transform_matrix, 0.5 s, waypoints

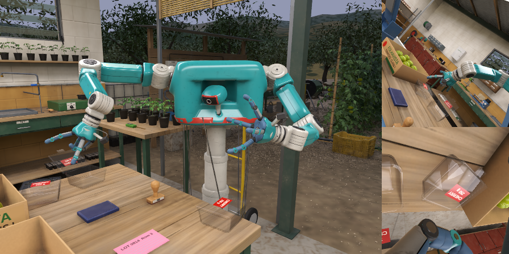R 423 -559 155, 18 -47 -86, 33 -80 50, 60, tips 0 23 86, 82 0 119, 0 96 108, -82 0 119. L 536 2 289, 16 -95 26, -5 26 97, 126, tips 0 88 113, 88 0 113, 0 -88 113, -88 0 114. Camera 1351 -146 451, -98 1 -21, 1 100 0
right matrix: 0.927 0.330 0.179 0.423 0.375 -0.798 -0.471 -0.559 -0.012 0.504 -0.864 0.155; gripper: 0.060; thumb: 0.000 0.023 0.086; index: 0.082 0.000 0.119; middle: 0.000 0.096 0.108; ring: -0.082 0.000 0.119
left matrix: 0.985 -0.047 0.163 0.536 0.170 0.257 -0.951 0.002 0.003 0.965 0.261 0.289; gripper: 0.126; thumb: 0.000 0.088 0.113; index: 0.088 0.000 0.113; middle: 0.000 -0.088 0.113; ring: -0.088 0.000 0.114

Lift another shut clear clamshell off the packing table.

right matrix: 0.928 0.319 0.193 0.439 0.372 -0.779 -0.504 -0.623 -0.011 0.540 -0.842 0.093; thumb: 0.000 0.023 0.087; index: 0.081 0.000 0.119; middle: 0.000 0.097 0.107; ring: -0.082 0.000 0.118
left matrix: 0.985 -0.047 0.163 0.536 0.170 0.256 -0.952 0.001 0.003 0.965 0.261 0.289; ring: -0.088 0.000 0.113
